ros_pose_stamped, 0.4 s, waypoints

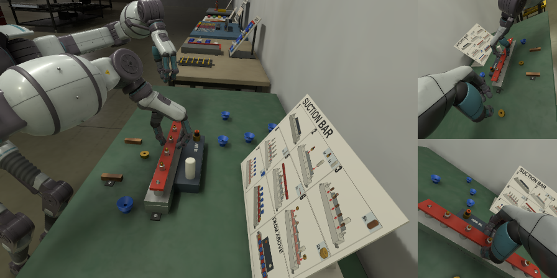R 779 103 89, -1 1 -100, 95 30 -1, 28, tips 21 33 153, 34 82 155, 9 82 155. L 613 388 185, 0 1 -100, -87 49 0, 18, tips 21 -39 153, 34 -77 155, 9 -77 154. Base. Camera 1069 -444 497, -25 80 -54, 94 33 5
right_pose: {position: {x: 0.7790, y: 0.1032, z: 0.0887}, orientation: {x: -0.593, y: -0.805, z: -0.002, w: 0.008}}
right_gripper: {position: 0.0284}
right_thumb: {thumb_x: 0.0207, thumb_y: 0.0332, thumb_z: 0.1528}
right_index: {index_x: 0.0335, index_y: 0.0822, index_z: 0.1545}
right_middle: {middle_x: 0.0089, middle_y: 0.0820, middle_z: 0.1548}
left_pose: {position: {x: 0.6131, y: 0.3880, z: 0.1846}, orientation: {x: -0.503, y: 0.864, z: 0.004, w: 0.002}}
left_gripper: {position: 0.0183}
left_thumb: {thumb_x: 0.0210, thumb_y: -0.0385, thumb_z: 0.1529}
left_index: {index_x: 0.0335, index_y: -0.0772, index_z: 0.1547}
left_middle: {middle_x: 0.0091, middle_y: -0.0772, middle_z: 0.1541}
base: {forward: 0.0000, left: 0.0000, turn_left: 0.000}

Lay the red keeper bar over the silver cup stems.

right_pose: {position: {x: 0.7791, y: 0.1030, z: 0.0848}, orientation: {x: -0.593, y: -0.805, z: 0.000, w: 0.004}}
right_gripper: {position: 0.0138}
right_thumb: {thumb_x: 0.0227, thumb_y: 0.0532, thumb_z: 0.1468}
right_index: {index_x: 0.0324, index_y: 0.0724, index_z: 0.1519}
right_middle: {middle_x: 0.0080, middle_y: 0.0711, middle_z: 0.1505}
left_pose: {position: {x: 0.6128, y: 0.3880, z: 0.1847}, orientation: {x: -0.503, y: 0.864, z: 0.004, w: 0.003}}
left_gripper: {position: 0.0187}
left_thumb: {thumb_x: 0.0210, thumb_y: -0.0382, thumb_z: 0.1528}
left_index: {index_x: 0.0332, index_y: -0.0773, index_z: 0.1546}
base: {forward: -0.0001, left: 0.0000, turn_left: 0.000}
